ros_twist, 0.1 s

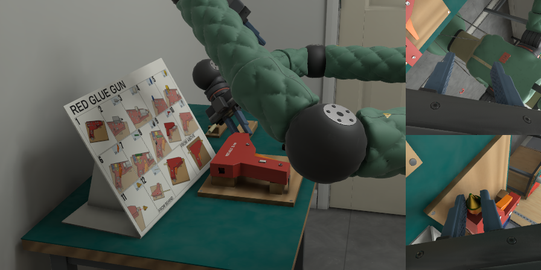R 702 -62 60, -53 58 -62, -71 10 70, 20. L 671 78 315, -59 -38 -71, -60 -38 70, 50. Base. Camera 574 1326 594, 16 -92 -36, -99 -16 -3

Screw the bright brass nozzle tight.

right_twist: {linear: {x: -0.001, y: 0.000, z: 0.001}, angular: {x: -0.01, y: -0.09, z: 0.01}}
right_gripper: {position: 0.011}
left_twist: {linear: {x: 0.000, y: 0.000, z: 0.000}, angular: {x: 0.00, y: 0.00, z: 0.00}}
left_gripper: {position: 0.050}
cmd_vel: {linear: {x: 0.000, y: 0.000}, angular: {z: 0.00}}
